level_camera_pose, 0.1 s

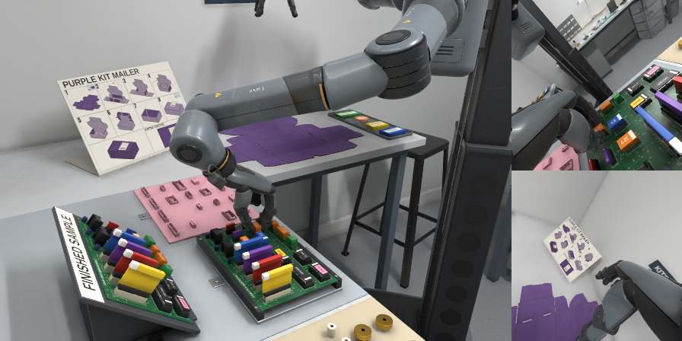R 65 103 1463, 0 100 0, -96 0 28, 96, tips 17 -13 122, 29 106 123, 6 107 125, -18 107 121. L 0 443 736, 2 100 2, -89 3 -45, 6, tips 17 -36 123, 25 -59 124, 6 -59 124, -14 -42 57. Base. Camera 1342, 0 41 91, 100 0 0
R516526616500600500404500528096t500500500i500500500m500500500r500500500 L500611434502600502411503455006t500500500i500500500m500500500r500500500 B500500500

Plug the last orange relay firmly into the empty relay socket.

R516526615500600500404500528096 L500614434503600503411504454000t505463480i498520492m500518491r500501500
